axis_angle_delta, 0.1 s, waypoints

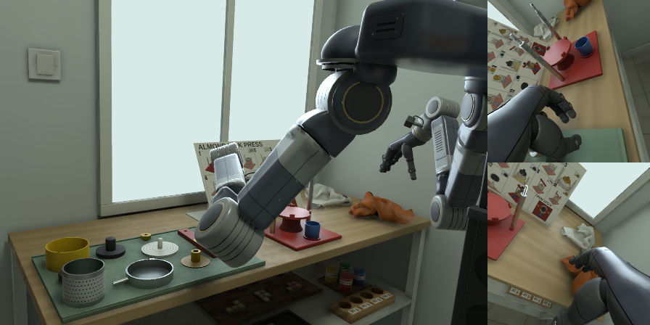R 416 -347 222, 0 0 -100, 100 0 0, 96, tips 15 -12 123, 21 106 124, 4 106 125, -13 107 122, -28 104 102. L 463 163 83, 0 -1 -100, -55 84 -1, 26, tips 15 -26 124, 24 -67 125, 6 -67 125, -10 -40 66, -22 -39 60. Base. Camera -409 696 452, 85 -49 -18, -49 -87 6

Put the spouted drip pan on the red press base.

right position: 0.0 0.0 0.0
left position: -0.5 5.5 -0.2; rotation: 0.74 0.00 0.67 0.9; gripper: 2.6; thumb: 0.0 0.0 0.0; index: 0.0 -0.1 0.0; middle: 0.0 -0.1 0.0; ring: 0.0 0.0 0.0; little: 0.1 0.0 -0.1
base: 0.0 0.1 0.0
